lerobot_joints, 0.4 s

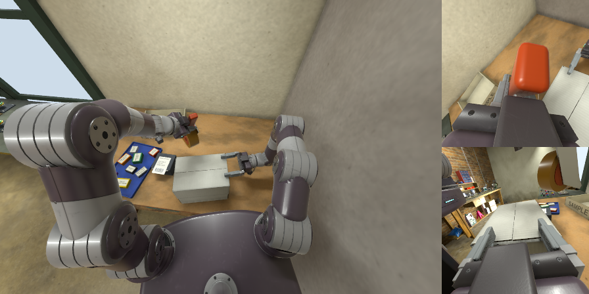R joints 19 57 26 93 -111 -89 3, 384 -79 208, -3 100 -4, 100 3 0, 94. L joints -5 7 19 114 -78 -25 15, 519 59 375, 62 -47 -63, -79 -36 -50, 26. Torso joints 782. Base. Camera 15 -10 860, 60 -8 -80, -13 -99 0
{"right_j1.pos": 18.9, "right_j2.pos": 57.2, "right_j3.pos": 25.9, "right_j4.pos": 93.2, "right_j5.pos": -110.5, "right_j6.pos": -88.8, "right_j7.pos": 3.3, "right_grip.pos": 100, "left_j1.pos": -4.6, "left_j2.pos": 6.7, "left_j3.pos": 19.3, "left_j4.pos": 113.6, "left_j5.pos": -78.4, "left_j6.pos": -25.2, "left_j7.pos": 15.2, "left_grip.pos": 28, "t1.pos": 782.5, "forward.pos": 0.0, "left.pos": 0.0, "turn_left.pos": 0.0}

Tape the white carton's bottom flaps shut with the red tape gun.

{"right_j1.pos": 18.9, "right_j2.pos": 57.3, "right_j3.pos": 26.0, "right_j4.pos": 93.0, "right_j5.pos": -110.6, "right_j6.pos": -87.8, "right_j7.pos": 2.9, "right_grip.pos": 100, "left_j1.pos": -7.1, "left_j2.pos": -0.9, "left_j3.pos": 12.3, "left_j4.pos": 126.5, "left_j5.pos": -68.4, "left_j6.pos": -22.5, "left_j7.pos": 50.8, "left_grip.pos": 0, "t1.pos": 782.1, "forward.pos": 0.0, "left.pos": 0.0, "turn_left.pos": 0.0}
